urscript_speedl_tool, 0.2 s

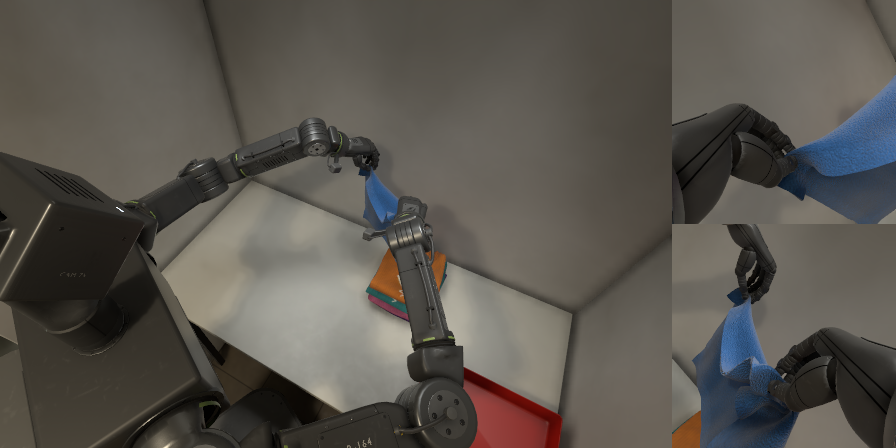R 154 667 546, 9 93 36, 22 -37 90, 2, tips 16 35 103, 19 50 106, 3 49 105, -11 43 102, -23 44 92. L 84 667 729, 29 95 12, -88 31 -36, 0, tips 14 -37 102, 18 -50 106, 4 -48 105, -10 -44 102, -23 -45 92. Base. Camera 1069, -1 78 62, 100 1 0

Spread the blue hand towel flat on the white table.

speedl(in_tool([0.000, 0.000, 0.000, 0.00, 0.00, 0.00]), a=5) # right
rq_move(254) # right
set_thumb([0.000, 0.000, 0.000]) # right
set_index([0.000, 0.000, 0.000]) # right
set_middle([0.000, 0.000, 0.000]) # right
set_ring([0.000, 0.000, 0.000]) # right
set_little([0.000, 0.000, 0.000]) # right
speedl(in_tool([0.000, 0.000, 0.000, 0.00, 0.00, 0.00]), a=5) # left
rq_move(253) # left
set_thumb([0.000, 0.000, 0.000]) # left
set_index([0.000, 0.000, 0.000]) # left
set_middle([0.000, 0.000, 0.000]) # left
set_ring([0.000, 0.000, 0.000]) # left
set_little([0.000, 0.000, 0.000]) # left
set_base([-0.106, 0.176, 0.14])
